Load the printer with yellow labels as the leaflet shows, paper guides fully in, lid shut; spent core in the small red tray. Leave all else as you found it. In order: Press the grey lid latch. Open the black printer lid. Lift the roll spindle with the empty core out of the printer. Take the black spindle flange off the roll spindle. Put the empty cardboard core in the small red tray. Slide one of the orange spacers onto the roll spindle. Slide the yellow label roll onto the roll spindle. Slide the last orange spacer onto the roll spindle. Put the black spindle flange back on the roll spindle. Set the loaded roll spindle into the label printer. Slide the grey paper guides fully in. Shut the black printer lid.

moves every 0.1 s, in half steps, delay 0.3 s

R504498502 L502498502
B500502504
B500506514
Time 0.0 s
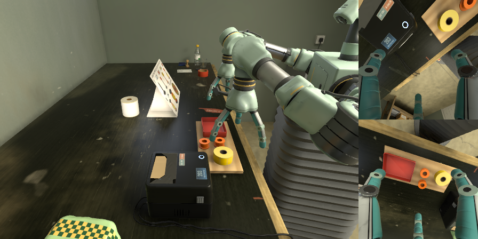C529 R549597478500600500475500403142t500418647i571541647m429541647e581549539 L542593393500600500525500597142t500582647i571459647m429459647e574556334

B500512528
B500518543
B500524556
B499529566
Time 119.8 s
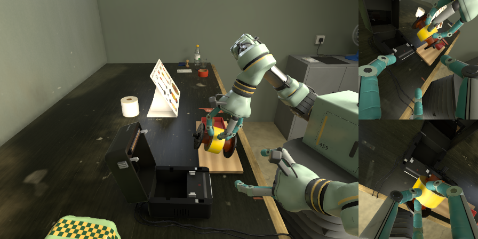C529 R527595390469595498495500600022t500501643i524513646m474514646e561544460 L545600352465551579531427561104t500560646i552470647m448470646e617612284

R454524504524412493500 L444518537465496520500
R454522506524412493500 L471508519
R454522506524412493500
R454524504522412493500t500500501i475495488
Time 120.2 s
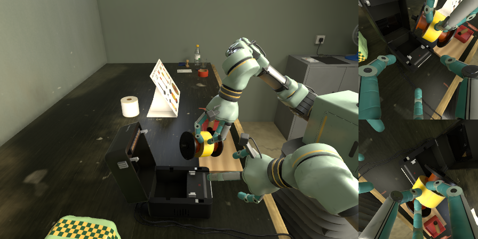C529 R520599389473596498451488587022t500501643i524513646m474514646e559547458 L529607361454565561540454579104t500560646i552470647m448470646e606605292

R454526504522416495500
R454530504520422495500
R454536504518430495500
R456542504516440495500
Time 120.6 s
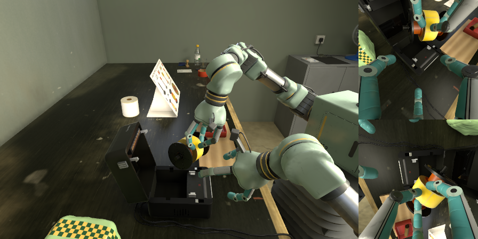C529 R513603390478598498418483555022t500501643i524513646m474514646e556550455 L525608363450567555541463583104t500560646i552470647m448470646e604603294

R458550504512454497500
R458558504508468500500
R458566504t500499500m525496489
R464560504
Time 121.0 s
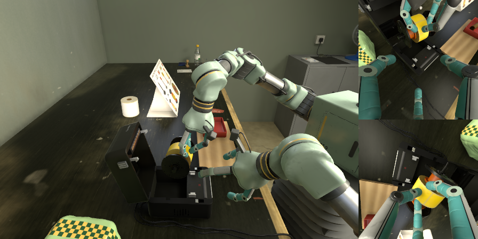C529 R506609390482598500403483519022t500501644i524513646m474514646e554555451 L525608363450567555541463583104t500560646i552470647m448470646e604603294

R478542503
hold
hold
hold
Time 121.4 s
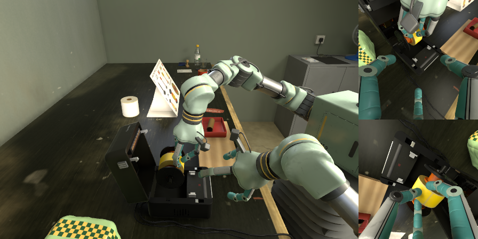C529 R499618391483599501402483505022t500500643i524513646m474514646e551561448 L525608363450567555541463583104t500560646i552470647m448470646e604603294

hold
hold
hold
hold
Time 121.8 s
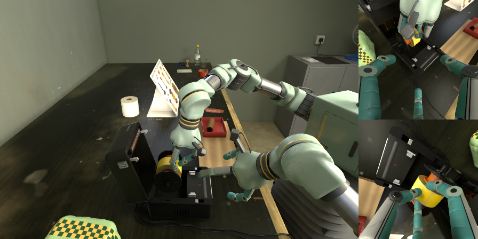C529 R497621391483598501402483504022t500500643i524513646m474514646e550563448 L525608363450567555541463583104t500560646i552470647m448470646e604603294

hold
R504494502
hold
hold
